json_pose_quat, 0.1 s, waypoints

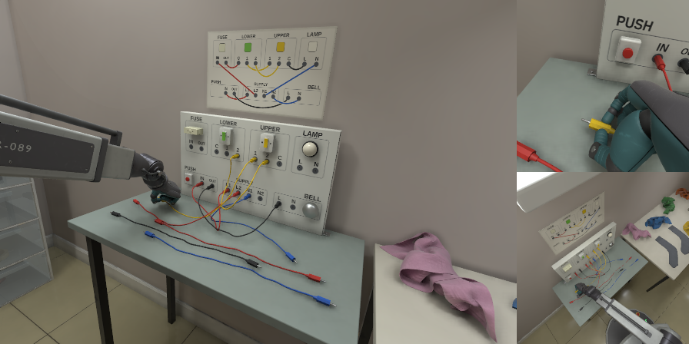R 592 361 796, -11 46 -88, 99 9 -8, 0, tips 18 36 104, 19 59 104, 7 32 73, -8 28 66, -17 31 57. Base. Camera 239 -446 1191, 70 65 -29, 70 -71 8
{"arm": {"position": [0.592, 0.361, 0.796], "rotation": [0.203, -0.661, -0.710, -0.132], "gripper": 0.000, "thumb": [0.018, 0.036, 0.104], "index": [0.019, 0.059, 0.104], "middle": [0.007, 0.032, 0.073], "ring": [-0.008, 0.028, 0.066], "little": [-0.017, 0.031, 0.057]}, "base": [0.000, 0.000, 0.000]}

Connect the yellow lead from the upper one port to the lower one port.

{"arm": {"position": [0.605, 0.343, 0.827], "rotation": [0.180, -0.719, -0.653, -0.158], "thumb": [0.018, 0.039, 0.102], "index": [0.020, 0.054, 0.101], "ring": [-0.008, 0.028, 0.065], "little": [-0.017, 0.031, 0.059]}}
